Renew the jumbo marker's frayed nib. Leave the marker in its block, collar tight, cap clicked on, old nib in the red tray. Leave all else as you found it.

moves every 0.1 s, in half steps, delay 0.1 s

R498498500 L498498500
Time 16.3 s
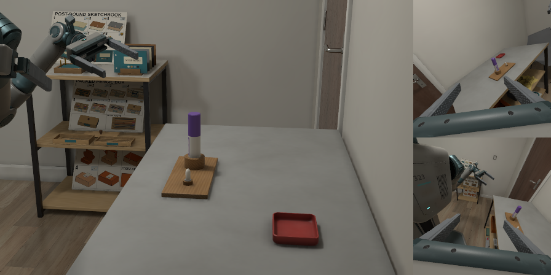C519 R406565517512547588599496489128e363602423 L437582665578526443437527427128e327625696

B502504506
B507514520
B514527537
B519538551
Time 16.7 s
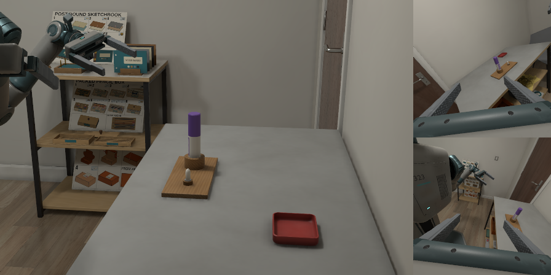C519 R410565523508546588600496493128e369602426 L436581672580526447441527424128e326625698

B522544559
B522544560
B519539554
B514529541
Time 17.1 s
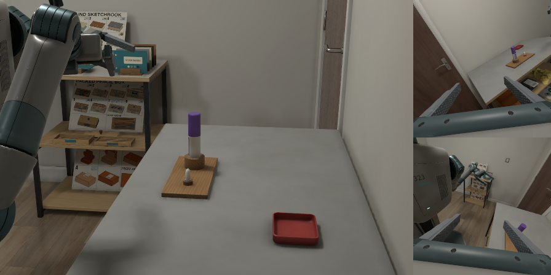C519 R433566556492547588599497510128e406602451 L432582707588526461454526415128e318625711

B508516523
hold
hold
hold
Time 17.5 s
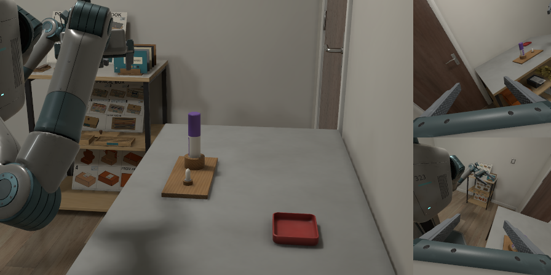C519 R438565566487547587599496516128e422602464 L428582717590526466460527413128e313625717

hold
hold
hold
hold
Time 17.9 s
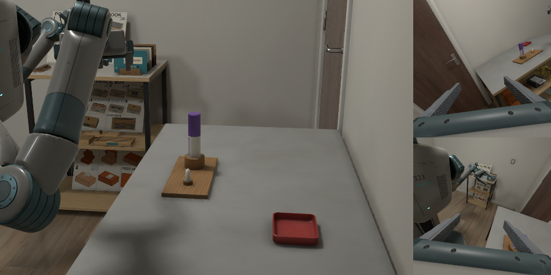C519 R438565566487547588599496516128e422602464 L428582717590526466460527413128e313625717

hold
Re492488487
Re480466462
Re469444441
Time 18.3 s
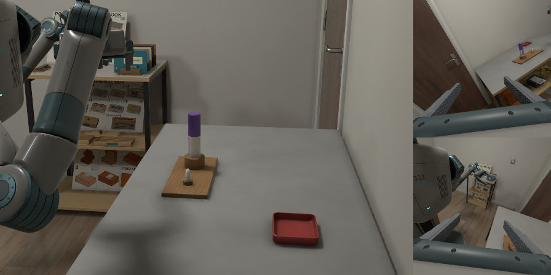C519 R438565566487546588599496516128e422602463 L428582717590526466460527413128e313625717

Re462430434
Re463426438
Re463426444
Re466428452
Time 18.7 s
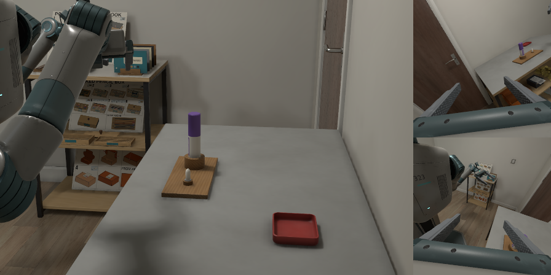C519 R438565566487547587599496516128e416591453 L428582717590526466460527413128e313625717

Re467428455
Re469428461
Re472430467
Re472434469
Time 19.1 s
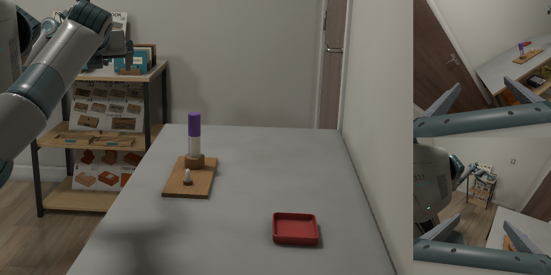C519 R438565566487547587599496516128e410578445 L428582717590526466460527413128e313625717

Re477436476
Re477440478
Re480444482
hold
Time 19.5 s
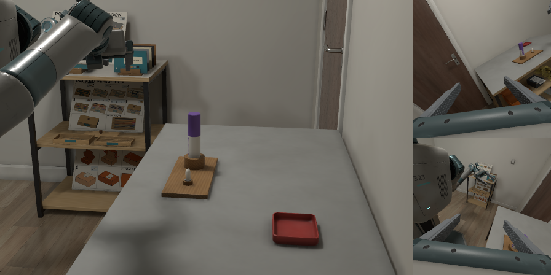C519 R438565566487547588599496516128e406567440 L428582717590526466460527413128e313625717

hold
hold
hold
R511504507500502500500e511494507 L508508485498504500500
R526508515498504500496 L518518468496510502500
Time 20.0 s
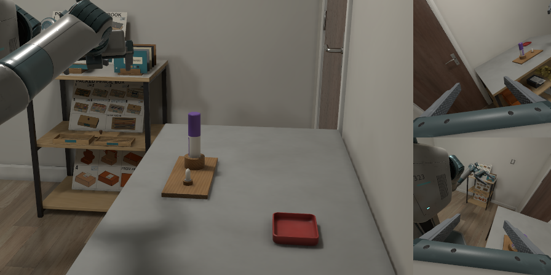C519 R438565566487546588599496516128e405562439 L428582717590526466460527413128e313625717

R541512525496510500500 L535532440492520503500
R554514530494516501496 L551542416493526505493
R562518535492522499500 L558546395493530505500
R571520538490528499493 L561546384493532505495e561518521
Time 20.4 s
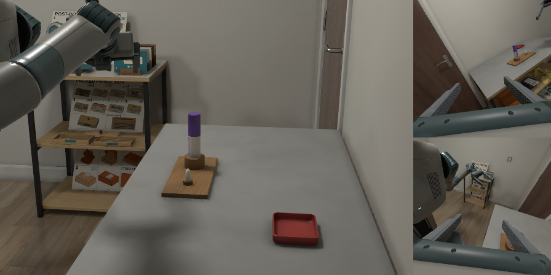C519 R444568570491548587599497511120e410562441 L434587708586526457451523416120e317627718

R579520539486536500500 L561544378493532507500e571518524
R583520541484544502493 L562542376495530507494
R585520541482548502500 L562540376497526506500
R585520539482550504492 L560538376497524506493
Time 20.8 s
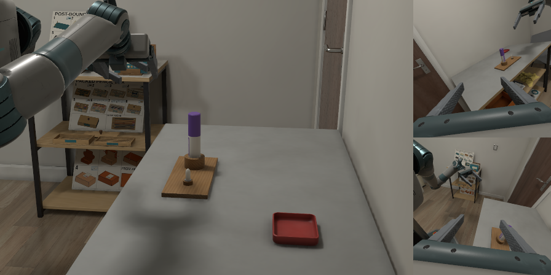C519 R458572577508555583600498492106e419558447 L445595687575527440435518426109e329630722

R583518537483552506500 L560534376497522506500e599512525
R582518535483554506493 L560532376499522508493e611514520
R580518533483554506500 L560530374499520508500e622518510
R576520532483554508492 L560530374499518508492e627520498
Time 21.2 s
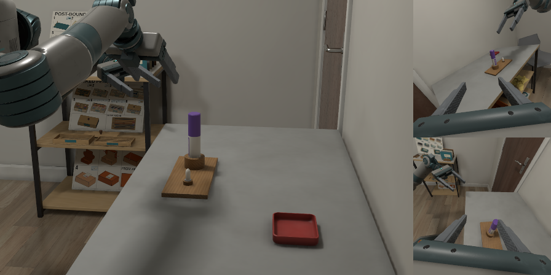C519 R473576583529564571593499463091e431551456 L457602665565529430425513436095e345632726

R572524528483554510500 L558530375499516508500e629526481
R569526526483554512493 L560528376499516508493e631530463
R567530527485556514500 L560526374499514508500e631532447
R563534525487554514496 L560526374499514508493e627534431
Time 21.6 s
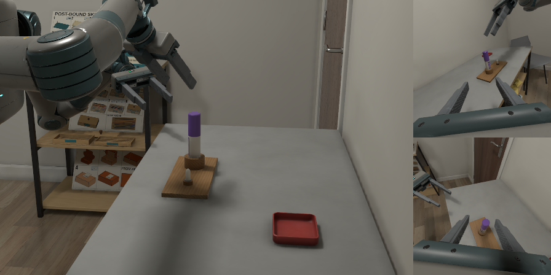C519 R486580589544573552577500436076e444545471 L468607644556531423418509444080e367637723

R551540520489546511500 L560526374501512508500
R538544514491536509500 L560526376501510508497
R525546509495526507500 L555526383499506508500
R517542506496518504500 L550526394497502508500
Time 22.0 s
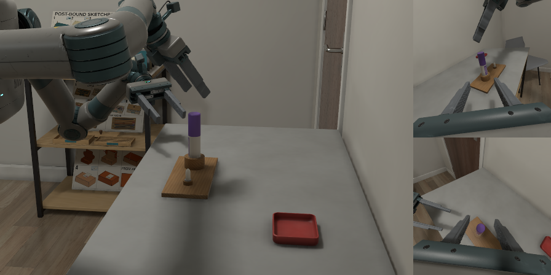C519 R496587593550580534556500417072e454543487 L479612622548533419413504451070e389642710

R508534503498512502500e510510519 L537520419499500506500
R502524502500506502497e505512509 L524514447
R498514500500502500497e502510504 L513506472
R498508498e500506498 L507504487
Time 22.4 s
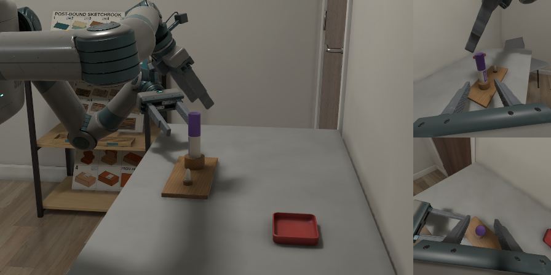C519 R499594594551581528548500412069e456545491 L486617607545534418412501452070e399646698

Re500506498 L504500496500500500500
L500500498
R498498500
hold
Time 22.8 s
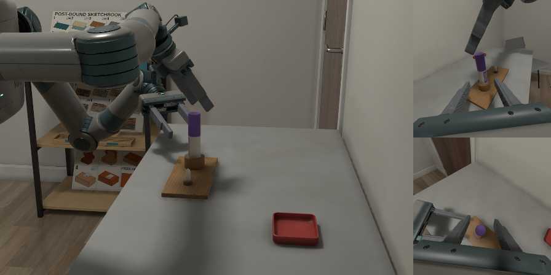C519 R499595594551581528548500412069e456546491 L487617605545534418412500452070e400646696

hold
hold
hold
R496496498 L496496500
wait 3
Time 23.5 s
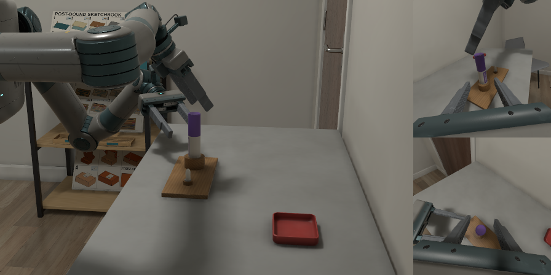C519 R499595594551581528548500412069e456546491 L487617605545534418412500452070e400646696

hold
R496522498 L511508475
R494544497 L524518449
R494560497 L534524426
R496558496 L539526419
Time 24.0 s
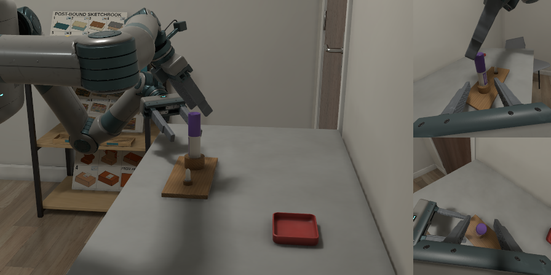C519 R498599594551582528548500412069e456549491 L489619600545534418412500452070e401647693

R496554498e500532496 L536526423
R496548498 L531522434e523508439
R498530500 L519514458
R498512500
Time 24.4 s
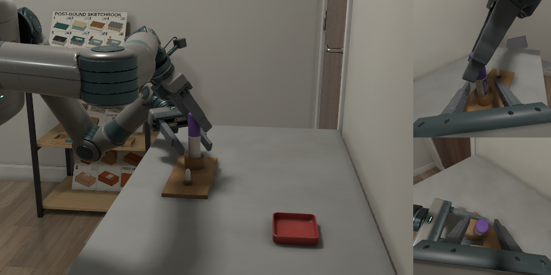C519 R498609593551581528548500412069e456555490 L496624587545534418412500452070e406649681

hold
hold
R498498500500498500460 L498498500500500500460
R498498500500498500460 L498498500500500500460
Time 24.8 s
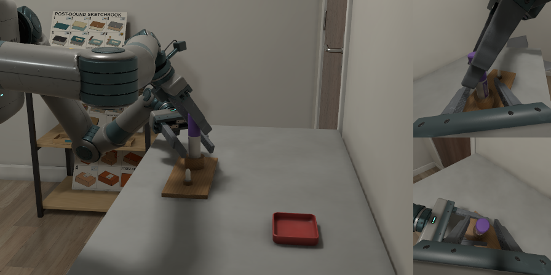C519 R498610593551581528548500412064e456555490 L497624586545534418412500452070e407649679

R498498500500500500460 L498498498500500500460
R498498500500500500490 L498498500500500500462
R498498500500500500490
R498498500500500500490
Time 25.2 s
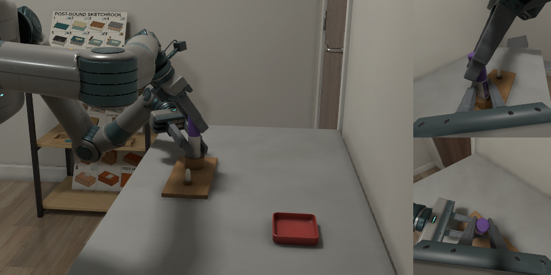C519 R498610593550582528549500413031e456555490 L497624586545534418412500452030e407649679

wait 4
R498486500 L498504500
R498472500 L498508500
R498454500 L498506500
R498448500 L498502500
R500436500
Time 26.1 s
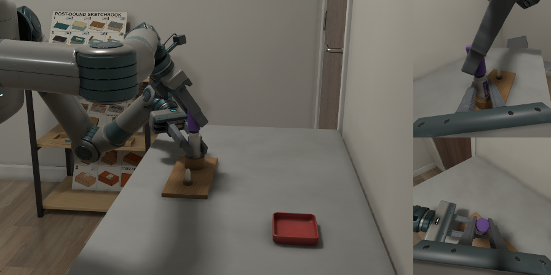C519 R498605593551582528549500413031e456553490 L496624586545534418412500452030e406649679

R502430498
R508444483500504500500
R520474465500508500500
R538512441500514500500
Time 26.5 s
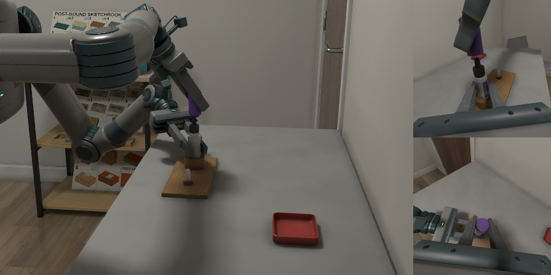C519 R499595592551582527547500412031e456547490 L496624586545534418412500452030e407649679

R549544422500518500500
R554568411500520500500e474546449
R556578407500522498500e472546453
R556584409500522498500
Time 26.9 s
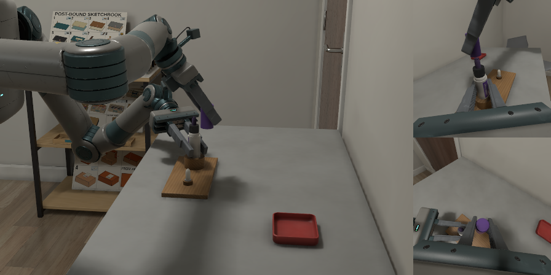C519 R507603579553582522538500408031e452551483 L496624586545534418412500452030e407649679

R554588411500520498500
R553592415500520500500
R547594420500518500500
R539590435500516498500
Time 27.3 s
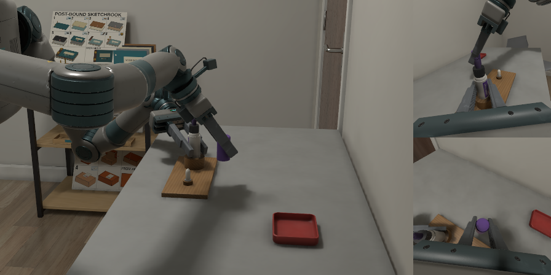C519 R517619563555582516526501404031e447560475 L496624586545534418412500452030e407649679

R529582450500512498500e487544489
R517566470
R507548487
R502526498
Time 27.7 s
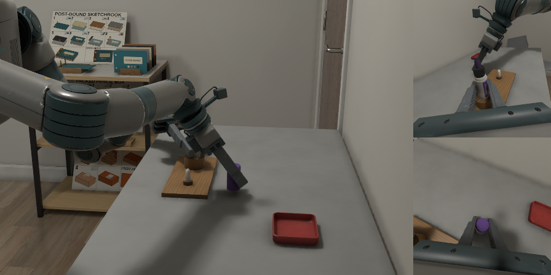C519 R522633555557582512520500402031e445568473 L496624586545534418412500452030e407649679

R498510500
hold
hold
R498500500500500500519
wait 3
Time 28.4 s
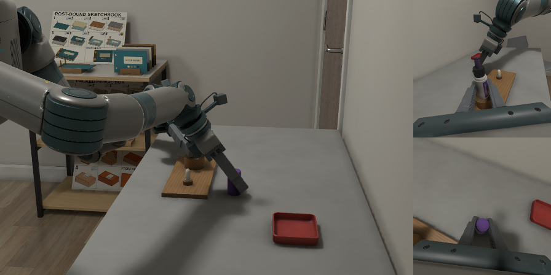C519 R522635555557581512520500402031e444570473 L496624586545534418412500452030e407649679

hold
hold
R498486500
R498468500
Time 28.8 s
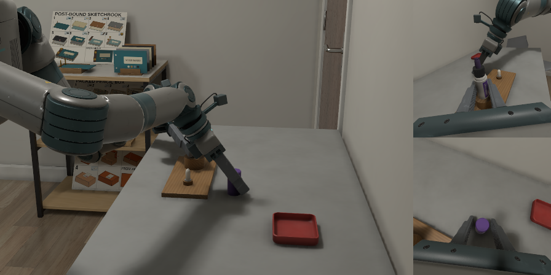C519 R522635555557581512520500402050e444570473 L496624586545534418412500452030e407649679

R498446500
R498428502
R493416509499514506500e520448518
R480408520498538514500e542440552
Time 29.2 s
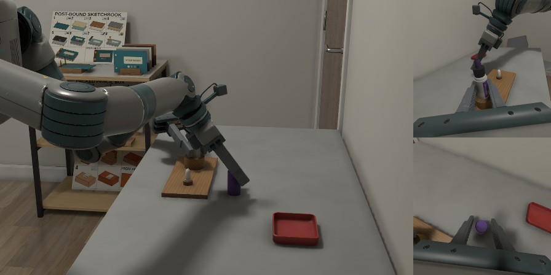C519 R522628555557581512520500402050e444567472 L496624586545534418412500452030e407649679

R464408538499566522497e565436595
R448414554502590532500e577438630
R435426566506604536500e575444648 Le502500500
R428436575512612537500e561424646
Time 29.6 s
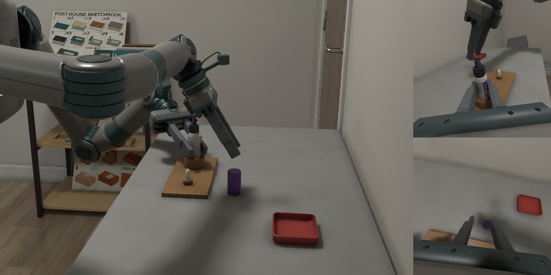C519 R518613560548588495487502401047e453556485 L496624586545534418412500452030e406649679

R426444579518614536500e541402626
R427448581524616532500e524404602
R429456585529616527497e515444575
R434464588535614520500
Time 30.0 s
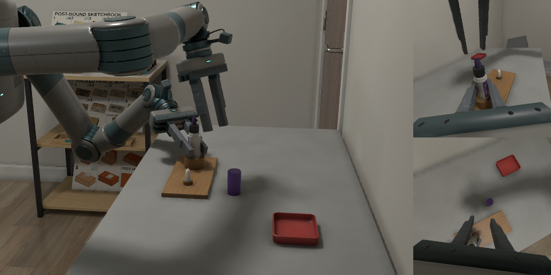C519 R506603573519596482427501431047e462541507 L496624586545534418412500452030e407649679

R441480583534604514500
R453498568529586509500
R467522548521560506500
R483546524512532503500
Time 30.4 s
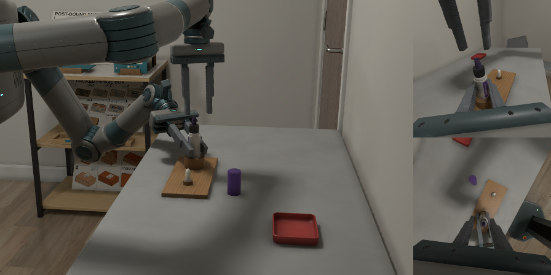C519 R495599588501600495401501489044e463540513 L496624586545534418412500452030e407649679

R493558509
R496560500
R498546500
hold
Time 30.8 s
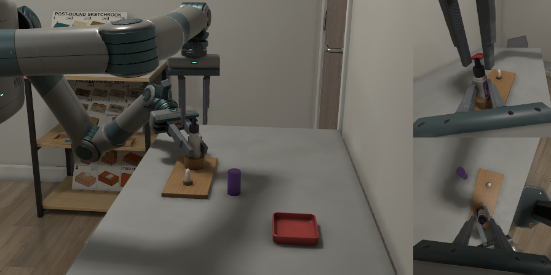C519 R493608591500600500400500503044e463546512 L496624586545534418412500452030e407649679

R498508500500500500460
R498500498500500500460
R498500498500500500467
hold
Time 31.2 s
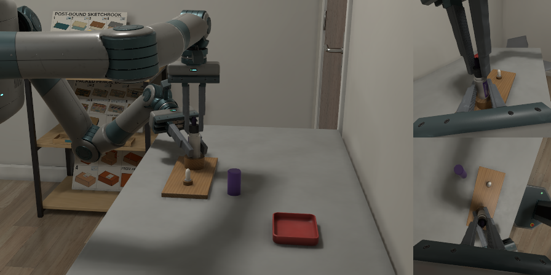C519 R493611591500600500400500503024e463548512 L496624586545534418412500452030e406649679

hold
hold
R498500498500454500500
R498500498500408500500
R498498498500374498500
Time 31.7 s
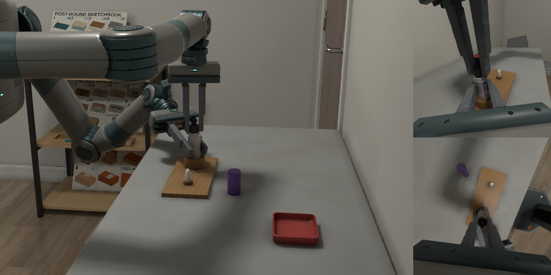C519 R493611591500600500401500489024e463548512 L496624586546534418412501452030e406649679

R498498498500366498500
R498498498500364500500
R498498498500364500500
R498498498500362500500
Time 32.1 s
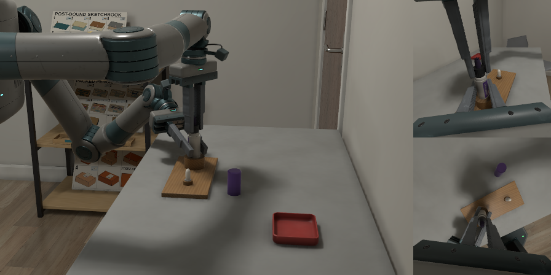C519 R493611591500600500439500421024e463549512 L496624586545534418412501452030e407649679

R498498498500362500500
R498498498500364500500
R498498498502364500500
R498498498502364500500
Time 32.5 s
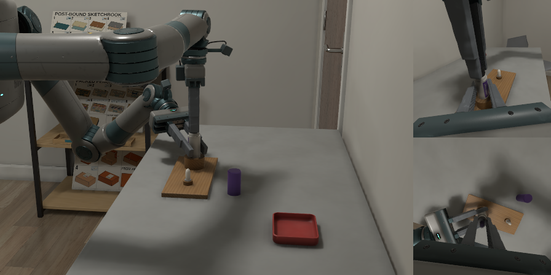C519 R493611591500600500518500402024e464549512 L496624586545534418412501452030e407649679

R498498498500362500500
R498498498500362500500
R498498498500362500500
R500498498500364500500
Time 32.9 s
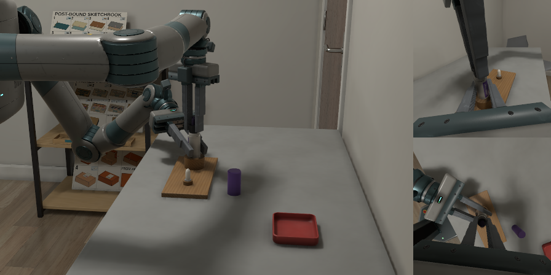C519 R493611591500600500585499447024e463550512 L496624586545534418412501452030e407649679

R500498498500364502500
R500498498500364502500
R498498498500364500500
R498498498500364500500
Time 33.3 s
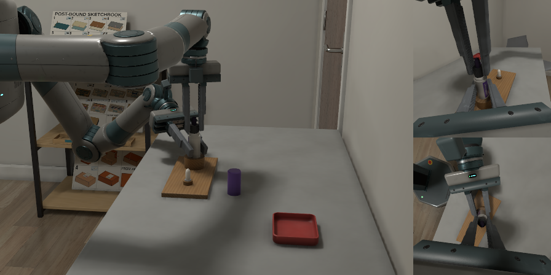C519 R493611591500600500596500527024e463551512 L496624586545535418412500452030e407649679

R498498498500362500500
R498498498500362500500
R498498500498364500500
R498498500498364500500
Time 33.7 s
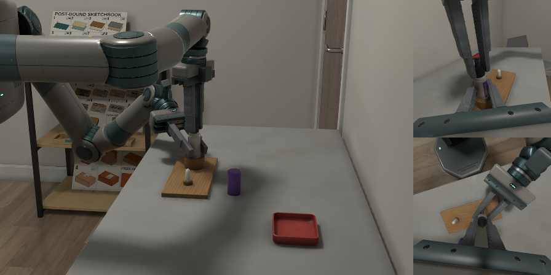C519 R493611591501600501545499589024e463551511 L496624586545535418412500452030e407649679

R498498500498364500500
R498498498500362500500
R498498498500362500500
R498498498500362500500
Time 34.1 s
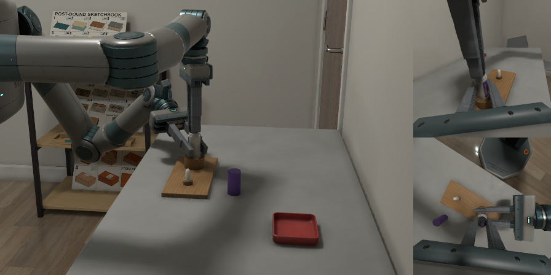C519 R493611591500600501464499593024e464551512 L496624586545534418412500452030e407649679

R498498498498372500500
R498498500498410500500
hold
R498500498500484500500
